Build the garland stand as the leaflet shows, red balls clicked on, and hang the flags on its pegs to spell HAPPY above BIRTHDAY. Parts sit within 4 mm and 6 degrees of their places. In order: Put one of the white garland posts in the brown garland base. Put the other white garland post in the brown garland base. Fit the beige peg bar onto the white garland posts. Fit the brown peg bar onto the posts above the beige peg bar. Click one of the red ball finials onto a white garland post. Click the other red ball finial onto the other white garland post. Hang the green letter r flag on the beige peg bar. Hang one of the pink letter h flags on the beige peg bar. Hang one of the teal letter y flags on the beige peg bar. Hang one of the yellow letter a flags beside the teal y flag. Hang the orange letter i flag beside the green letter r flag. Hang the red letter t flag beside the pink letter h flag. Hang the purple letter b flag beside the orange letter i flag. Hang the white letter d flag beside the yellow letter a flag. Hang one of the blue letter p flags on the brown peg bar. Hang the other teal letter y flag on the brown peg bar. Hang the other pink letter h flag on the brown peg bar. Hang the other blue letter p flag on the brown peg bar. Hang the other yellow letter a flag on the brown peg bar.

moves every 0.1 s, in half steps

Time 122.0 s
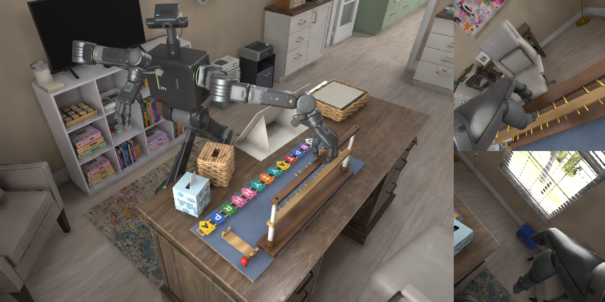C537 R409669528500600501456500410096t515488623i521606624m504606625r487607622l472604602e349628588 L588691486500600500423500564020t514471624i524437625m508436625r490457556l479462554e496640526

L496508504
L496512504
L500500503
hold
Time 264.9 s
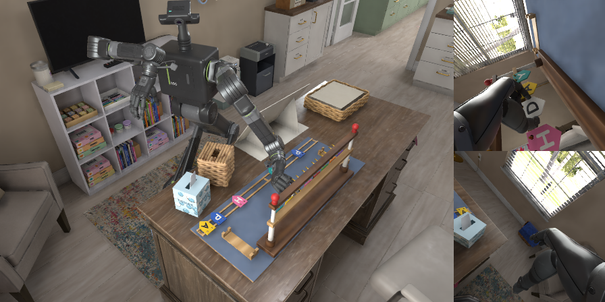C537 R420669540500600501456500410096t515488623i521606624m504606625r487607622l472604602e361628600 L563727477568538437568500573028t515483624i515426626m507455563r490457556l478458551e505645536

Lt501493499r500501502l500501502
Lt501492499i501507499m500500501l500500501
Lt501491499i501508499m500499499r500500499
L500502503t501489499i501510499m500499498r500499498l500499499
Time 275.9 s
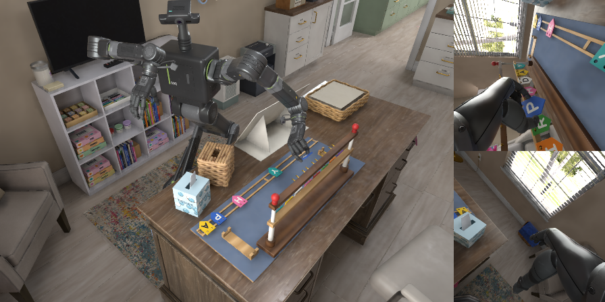C537 R420669540500600501456500410096t515488623i521606624m504606625r487607622l472604602e361628600 L581715517553569450569500573026t515481624i515425625m507455563r490458556l478459551e522626547

L482454407466502466500
L487462423472500471500
L491472442479500478500
L491480459484500485500
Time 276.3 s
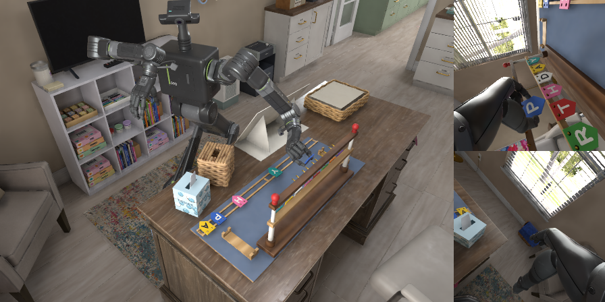C537 R420668540500600501456500410096t515488623i521606624m504606625r487607622l472604602e361628600 L578705500564546438569500572026t515481624i515425625m507455563r490457556l478458551e514626545

L493488475488500489500
hold
hold
hold
hold
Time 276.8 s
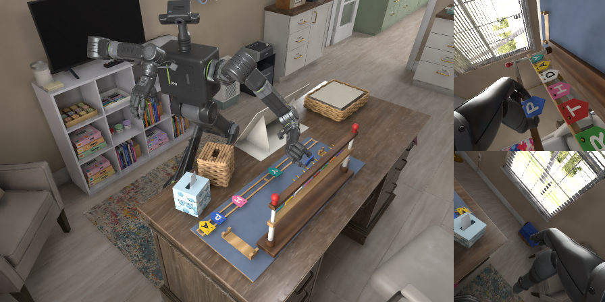C537 R420668540500600501456500410096t515488623i521606624m504606625r487607622l472604602e361628600 L578703496566539436569501572026t515481624i515425625m507455563r490457556l478458551e513626544

hold
L500500506
hold
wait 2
L501500501
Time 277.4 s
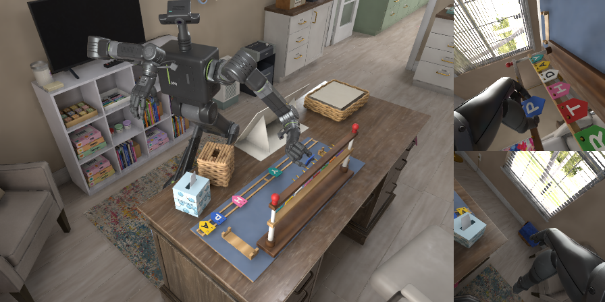C537 R420669540500600501456500410096t515488623i521606624m504606625r487607622l472604602e361628600 L578703497566539436569501572026t515481624i515425625m507455563r490457556l478458551e513626545

L503500500501502499500
L504500498
L504502498
L504502498
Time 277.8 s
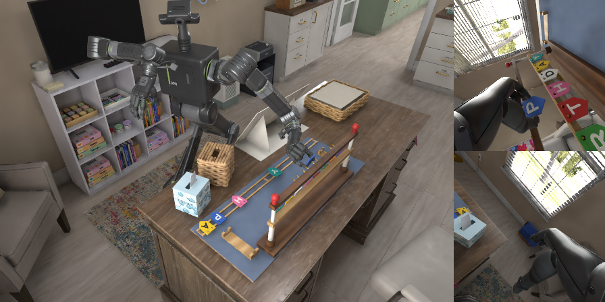C537 R420668540500600501456500410096t515488623i521606624m504606625r487607622l472604602e361628600 L579703496566539436570500572026t515481624i515425625m507455563r490457556l478458551e513627544

L504502498
L504502498
L501502499
L501500499
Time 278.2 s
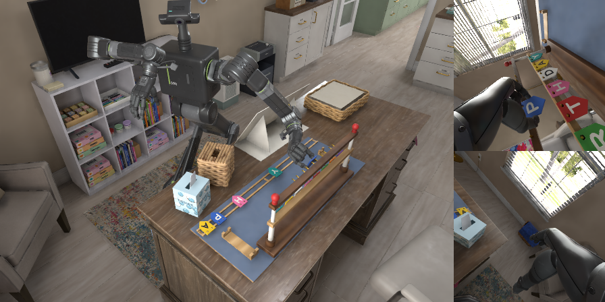C537 R420668540500600501456500410096t515488623i521606624m504606625r487607622l472604602e361628600 L580704495566540436570500572026t515481624i515425625m507455563r490457556l478458551e514627544

L503500497
hold
hold
hold
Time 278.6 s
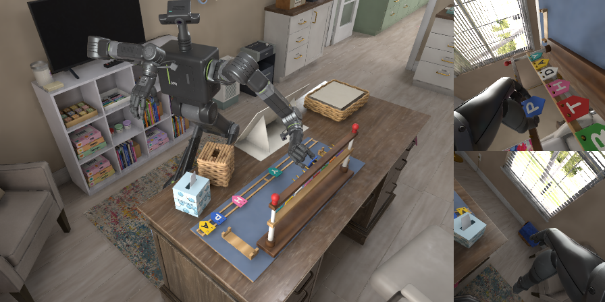C537 R420669540500600501456500410096t515488623i521606624m504606625r487607622l472604602e361628600 L580704494566540436570500572026t515481624i515425625m507455563r490457556l478458551e514628544

L503502500499500499500
L506502497
L508502494
L508502494
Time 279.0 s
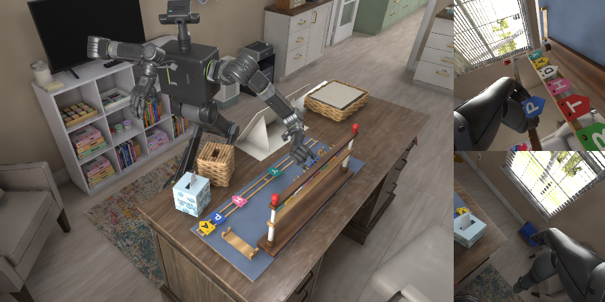C537 R420668540500600501456500410096t515488623i521606624m504606625r487607622l472604602e361628600 L581704493566539436570500572026t515481624i515425625m507455563r490457556l478458551e515629544

L507504495
L504504498t502488498
L501502499
hold
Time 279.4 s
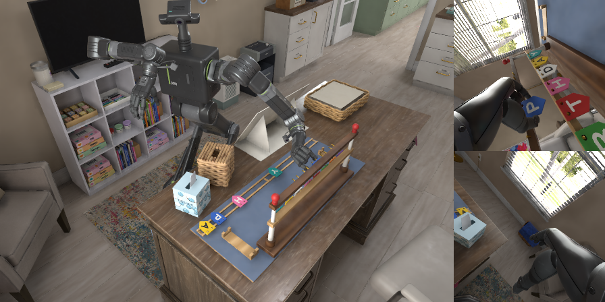C537 R420669540500600501456500410096t515488623i521606624m504606625r487607622l472604602e361628600 L583705492566539436570500572026t515481624i515425625m507455563r490457556l478458551e516629544

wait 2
Lt501494499i501506499
Lt499500500i500501500
Lt500501500i500499500
Lt500501500i500498500
Lt500502500i500498500
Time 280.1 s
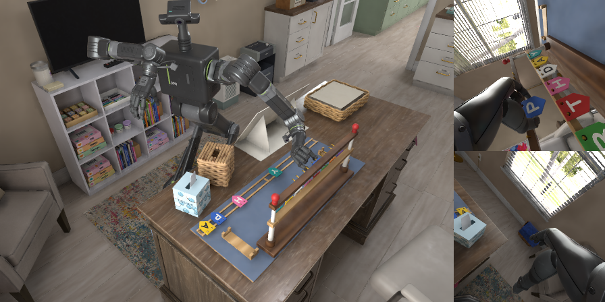C537 R420669540500600501456500410096t515488623i521606624m504606625r487607622l472604602e361628600 L583705492566539436570500572029t515483624i515423625m507455563r490457556l478458551e516629544

hold
L493500510i500499500m500500501
L480500522m500501505r500501502l500501501
L465506538505500507500m500501506r500502506l501502505
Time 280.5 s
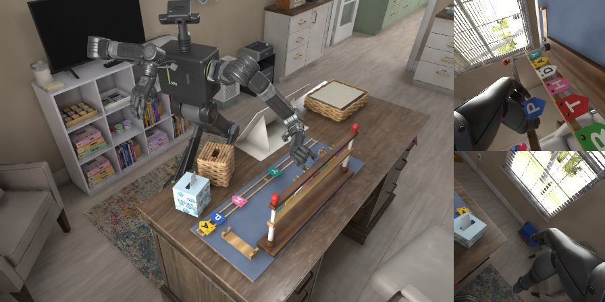C537 R421669540500600501456500410096t515488623i521606624m504606625r487607622l472604602e361628600 L581705494566539436570500572031t515484624i515422625m507456564r490457556l478458551e515629544

L455518554515500516500m500500506r500502504l500502504
L457534564527500527500m500500506r500501506l501501506e492470514
L466548564533500535500m500500505r500501505
L470558562537500540500l501500504
